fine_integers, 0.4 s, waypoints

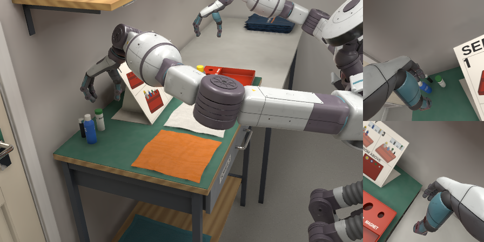R 782 -562 192, 0 0 -100, 100 7 0, 86, tips 22 4 154, 30 111 155, 6 111 154. L 984 188 179, -1 -1 -100, -97 -22 1, 66, tips 21 -15 153, 30 -101 154, 5 -101 154. Base. Camera 329 1274 799, 27 -81 -51, -95 -30 -3
78165,-56233,19235,21382,22954,33,8625,2166,441,15353,2963,11094,15468,590,11118,15446,98415,18804,17880,24476,-19504,-100,6559,2092,-1498,15340,3021,-10102,15443,543,-10093,15429,0,0,0

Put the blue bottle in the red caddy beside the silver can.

78170,-56238,19211,21386,22963,37,8672,2165,409,15351,2963,11114,15466,590,11140,15448,104277,23792,15030,25898,-17706,-23,6606,2100,-1472,15340,3017,-10052,15443,547,-10135,15425,1,21,0
